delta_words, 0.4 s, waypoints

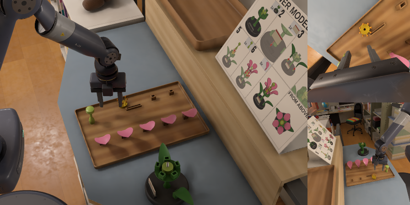R -146 1029 965, 1 100 0, 100 -1 1, 52. Base. Camera 1098, 0 73 68, 100 0 0

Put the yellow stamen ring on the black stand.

R right 30 down 12 away 43 ccw 26 B500500500
